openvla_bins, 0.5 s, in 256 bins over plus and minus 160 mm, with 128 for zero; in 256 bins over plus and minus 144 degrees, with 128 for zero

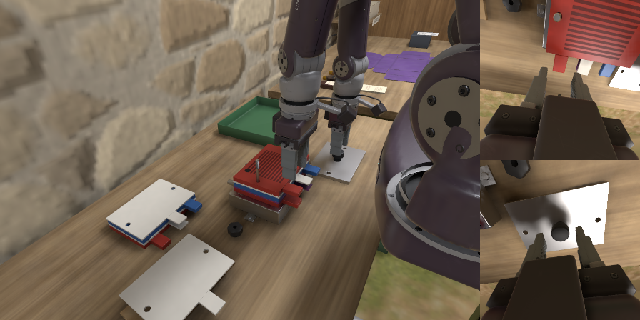R 279 -40 833, 7 83 55, 55 -49 68, 50. L 115 15 621, 5 83 55, 55 -48 68, 41. Base. Camera 1324, -6 -83 -56

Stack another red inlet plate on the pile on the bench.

128 128 128 128 128 128 136 130 158 147 128 128 128 111 128 128 128
